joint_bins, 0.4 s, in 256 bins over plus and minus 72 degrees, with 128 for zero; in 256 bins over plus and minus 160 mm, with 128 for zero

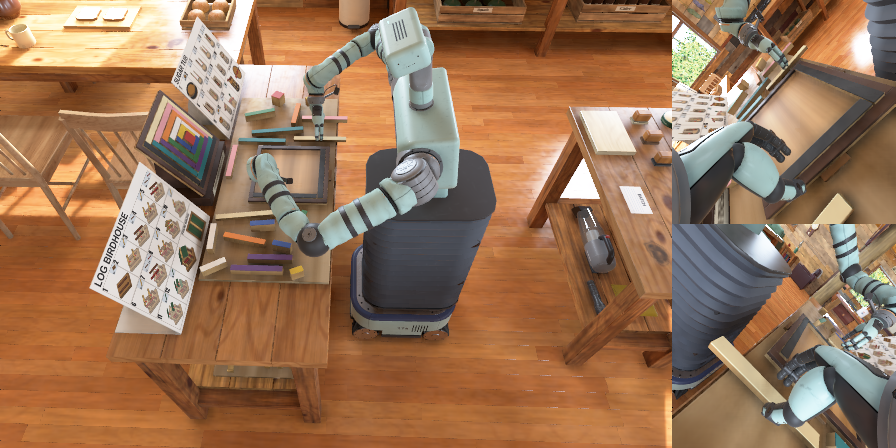R joints 26 82 -33 119 126 -67 -44, 359 -269 843, 0 0 -100, -1 100 0, 33, tips 13 17 104, 18 62 105, 4 63 105. L joints 68 40 -54 93 109 -82 -6, 492 41 878, 0 11 -99, -2 99 11, 35, tips 12 -16 104, 17 -63 105, 4 -63 106. Torso joints 219. Base. Camera 256 1052 2048, 2 -60 -80, -100 -3 -1

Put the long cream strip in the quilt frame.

128 128 128 128 128 128 128 107 128 128 128 128 128 128 128 128 128 123 126 139 96 135 132 97 108 128 128 128 128 128 128 128 128 128 128 128 128 128
